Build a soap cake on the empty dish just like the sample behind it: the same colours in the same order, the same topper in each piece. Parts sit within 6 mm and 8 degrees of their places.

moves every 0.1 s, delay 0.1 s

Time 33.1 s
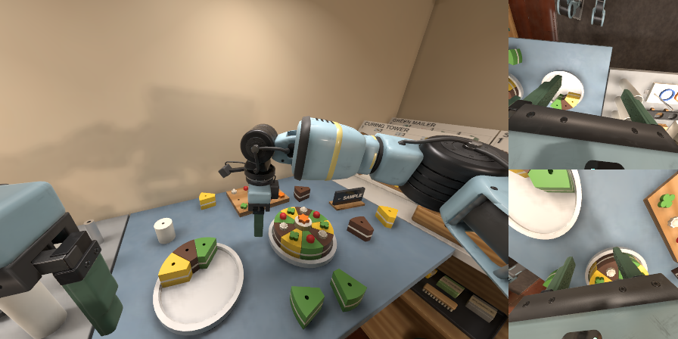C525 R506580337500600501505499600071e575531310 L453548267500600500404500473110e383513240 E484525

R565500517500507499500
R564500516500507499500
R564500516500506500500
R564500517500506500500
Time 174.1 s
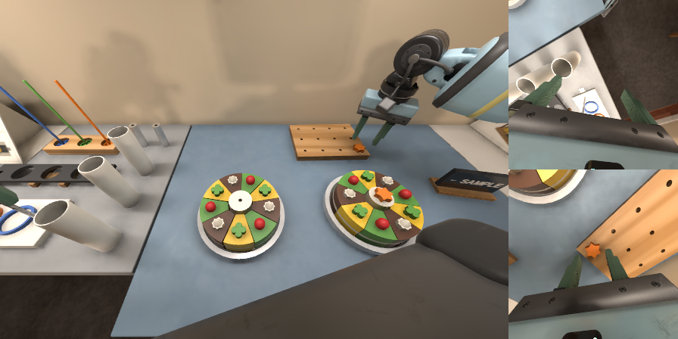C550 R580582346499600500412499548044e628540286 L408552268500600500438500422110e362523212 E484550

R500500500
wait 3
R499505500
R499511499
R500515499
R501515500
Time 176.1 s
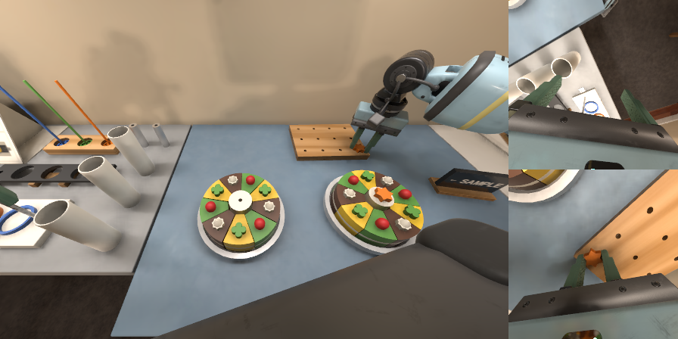C550 R580590345500600500412501548030e628542286 L408551268500600500438500422110e362523212 E484550

R485459492
R473453484500501500500
R457463476e488485512 Le500501500
R446479469
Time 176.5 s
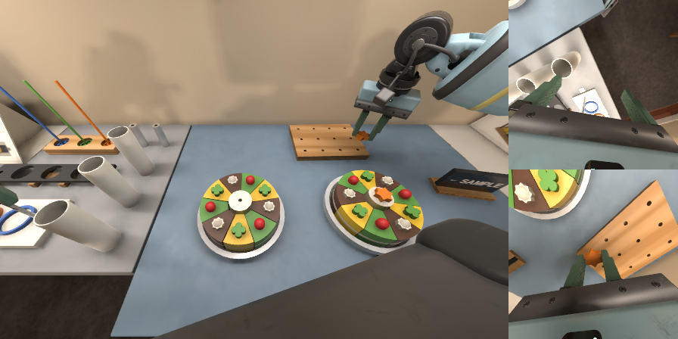C550 R572573341500600501413500549030e626538288 L408551268500600500438500422110e362523212 E484550

R440492465499500501500
R439497464
R439500464e469493524
R440500465e464491525
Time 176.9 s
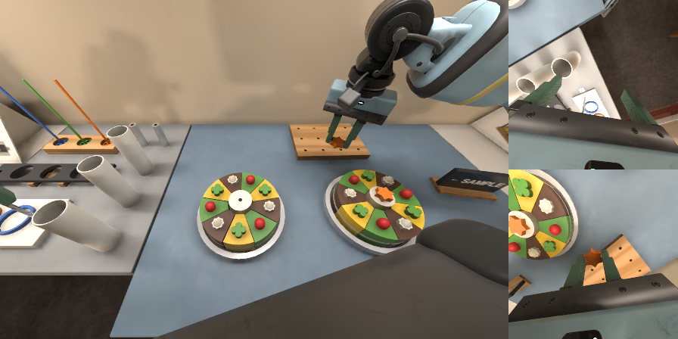C550 R547569326500600500413500549030e617534296 L408551268500600500438500422110e362523212 E484550

R439500464499501501500e457491526
R439501464e452491525
R440501465e446491523
R440501465e442489519
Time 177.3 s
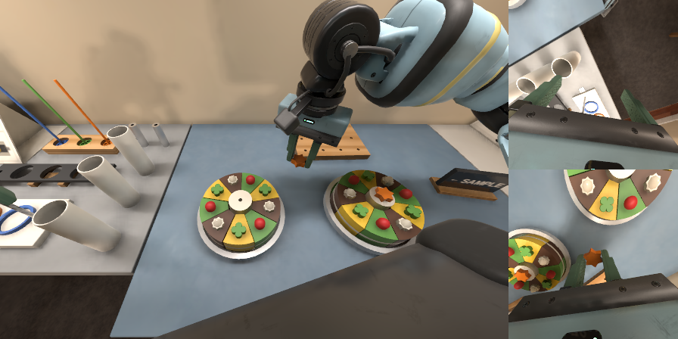C550 R521570311500600500413500549030e599530307 L408551268500600500438500422110e362523212 E484550

R442501466500501500500
R446502467
R459504475
R475508485
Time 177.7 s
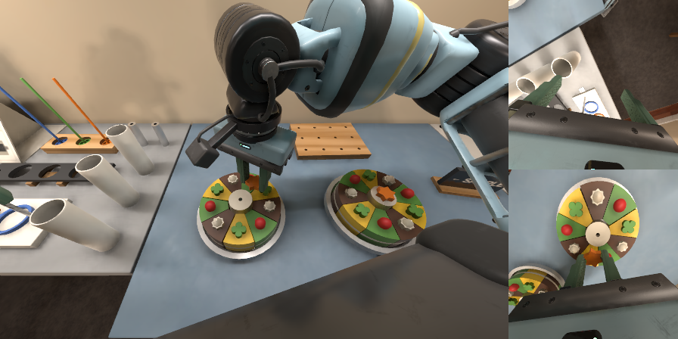C550 R498569297501600500413500550030e574525314 L408550268500600500438500422110e362523212 E484550

R488506494
hold
R500501500
hold
hold
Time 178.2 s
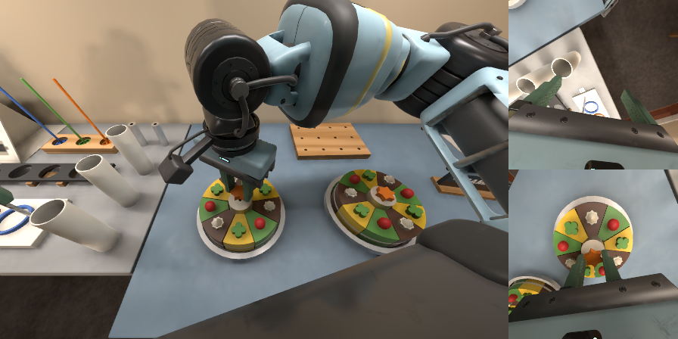C550 R493572295500600500413500550030e566526315 L408550268500600500438500422110e362523212 E484550

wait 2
R500501500
R500503500
R500505499
R500506499
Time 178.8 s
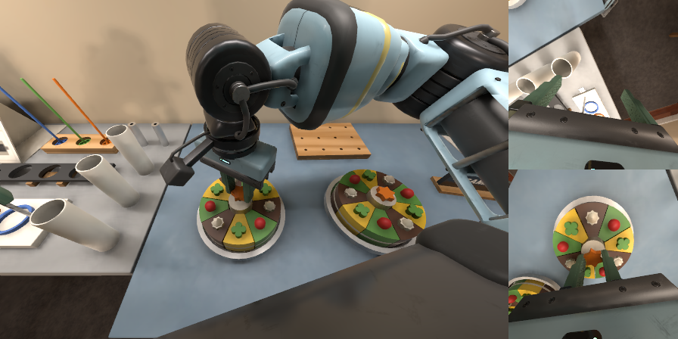C550 R493573295500600500413500550030e566526315 L408550268500600500438500422110e362523212 E484550

R500506500
R500506500
R500506500
R500506500
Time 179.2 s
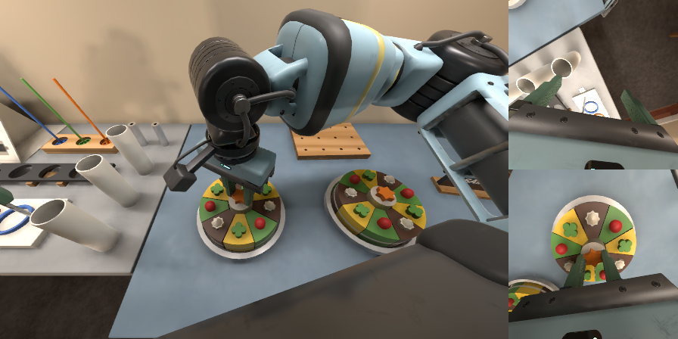C550 R493575294500600500413500550030e566528315 L408550268500600500438500422110e362523212 E484550

R500505500
hold
hold
R500501500500500500510
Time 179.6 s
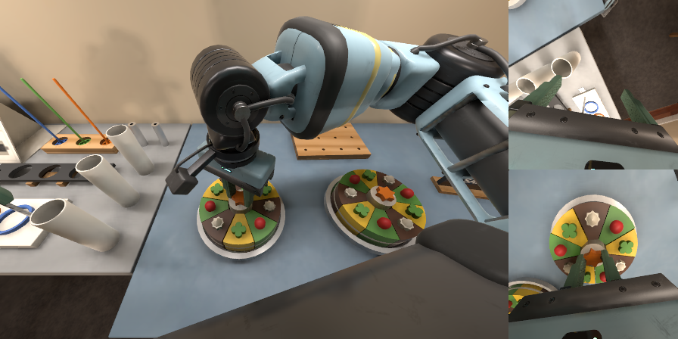C550 R493576294500600500413500550030e566529315 L408550268500600500438500422110e362523212 E484550

R500501500500500500508
hold
hold
R500496500
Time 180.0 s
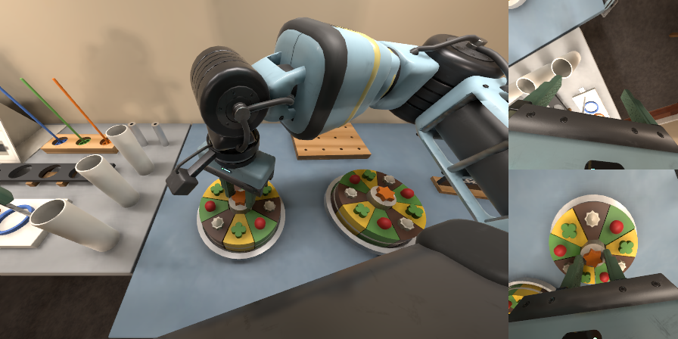C550 R493577294500600500413500550038e566529315 L408550268500600500438500422110e362523212 E484550

R501485500
R506471502500500500522
R517457506e519478495
R532450509e532476492
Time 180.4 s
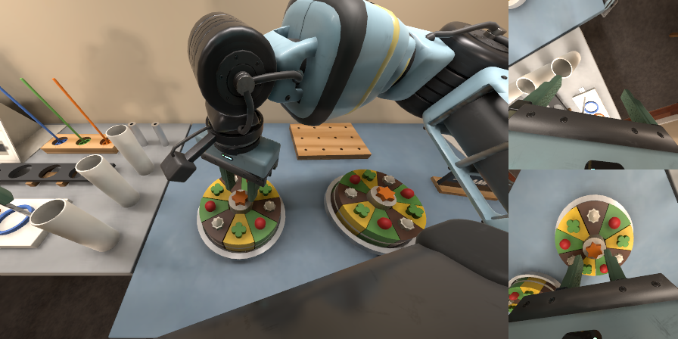C550 R495568295500600500413500550046e567526315 L408550268500600500438500422110e362523212 E484550

R546449513e546475487
R549459514e550477483
R539474511e540485485
R523491506e524497492
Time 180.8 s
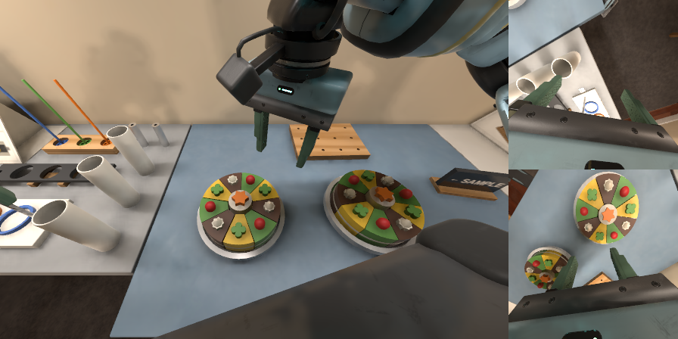C550 R513550300499600500413499550060e584516310 L408551268500600500438500422110e362523212 E484550

hold
R502500501
R500500500
hold
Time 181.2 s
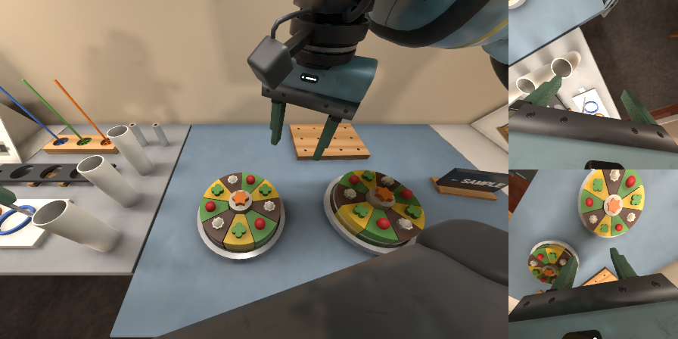C550 R517549301500600500413500550060e590515307 L408551268500600500438500422110e362523212 E484550

hold
hold
hold
hold
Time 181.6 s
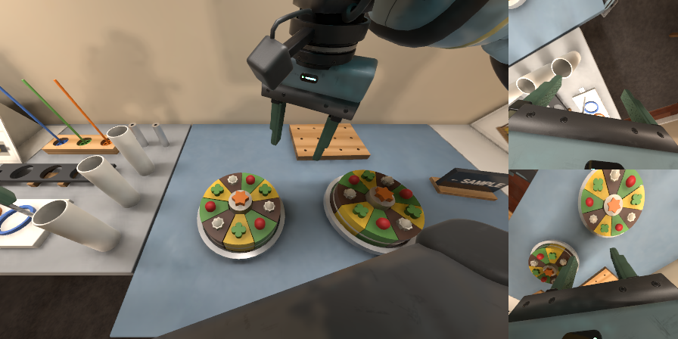C550 R517549301500600500413500550060e590515307 L408551268500600500438500422110e362523212 E484550

hold
hold
hold
hold
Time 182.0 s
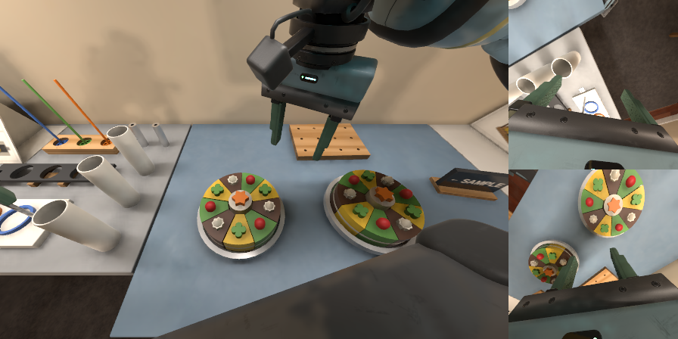C550 R517549301500600500413500550060e590515307 L408551268500600500438500422110e362523212 E484550

done
